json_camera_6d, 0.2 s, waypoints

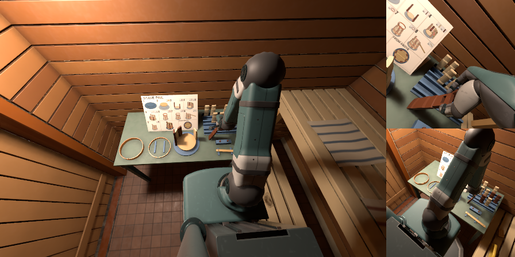R 173 -18 906, 2 51 86, 3 -86 51, 18, tips 14 19 124, 15 62 126, 7 44 68. Base. Head -4 58. Camera 1744, 0 -53 -85
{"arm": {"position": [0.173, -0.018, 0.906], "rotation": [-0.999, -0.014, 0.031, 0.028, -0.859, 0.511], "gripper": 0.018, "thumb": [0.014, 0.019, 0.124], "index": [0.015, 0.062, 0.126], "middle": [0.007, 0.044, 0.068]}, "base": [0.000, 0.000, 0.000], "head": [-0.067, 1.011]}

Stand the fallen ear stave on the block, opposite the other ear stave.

{"arm": {"position": [0.171, -0.019, 0.907], "rotation": [-0.999, -0.013, 0.036, 0.029, -0.858, 0.512], "gripper": 0.004, "thumb": [0.015, 0.024, 0.123], "index": [0.016, 0.057, 0.124], "middle": [0.006, 0.044, 0.068]}, "base": [0.000, 0.000, 0.000], "head": [-0.072, 1.011]}
